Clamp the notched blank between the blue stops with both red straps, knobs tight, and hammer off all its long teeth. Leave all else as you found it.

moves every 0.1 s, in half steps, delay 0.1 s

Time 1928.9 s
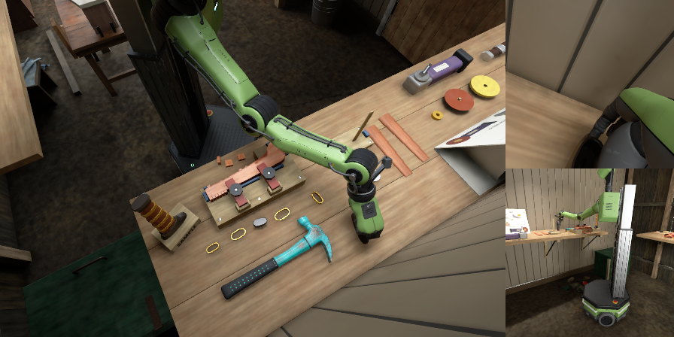C565 R577698300506600506533504406039t515510624i515584626m507544569r490541561e504655362

R499500501495482511500
R501500501496482510500
R501500501496482510500
R500500503493482510500
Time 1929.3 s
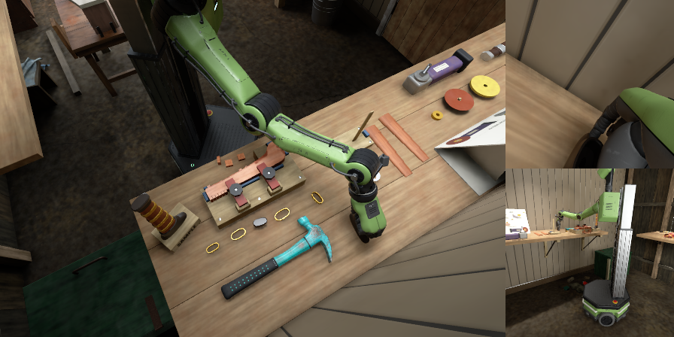C565 R577698300499600503544503410039t515510624i515584626m507544569r490541561e505654362

R500500503493480510500
R500500503493482510500
R500500503495482509500
R500502503495484509500
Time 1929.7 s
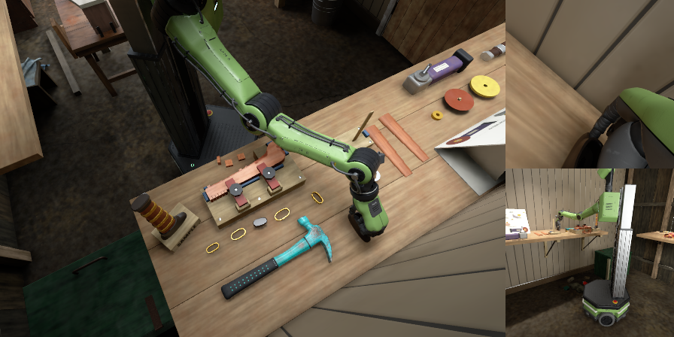C565 R576698300491600497557503418039t515510624i515584626m507544569r490541561e505654362

R500500503497490506500
hold
hold
hold
R501500501497492503500
